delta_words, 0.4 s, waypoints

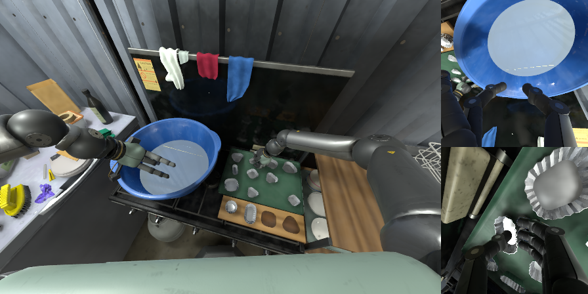R 225 755 511, -15 95 28, 46 32 -83, 9, tips 0 -14 144, 23 14 146, 0 13 146, -23 13 145. L -266 472 335, 26 87 42, -84 -1 54, 27, tips 0 23 145, 23 -102 129, 0 -21 146, -23 -103 129. Base. Head -2 50. Camera 1478, 0 77 64, 100 0 0

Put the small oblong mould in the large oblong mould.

R down 3 tipaway 1 tipleft 1 open 6t500497501i500502502m500502501r500503502 L right 0 tipaway 0 open 1i500500500m500500500r500500500 B500500500
